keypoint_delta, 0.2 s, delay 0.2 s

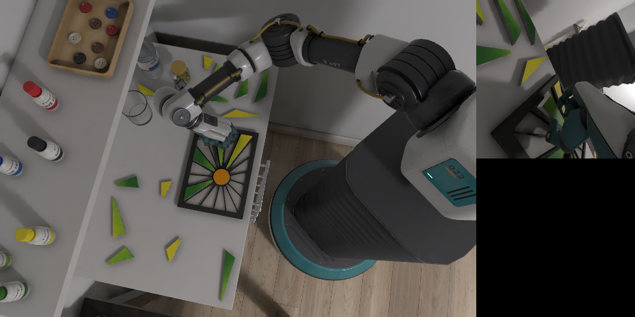R -55 1015 300, 9 92 -39, 99 -6 9, 9, tips 17 29 106, 18 63 108, 7 44 66, -10 42 59, -22 41 53. Base. Camera 1038, -1 97 25, 100 1 0

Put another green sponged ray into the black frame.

R500506495504501502495501501t500501499i501497499m500500500r500500500l500500500 B500500500
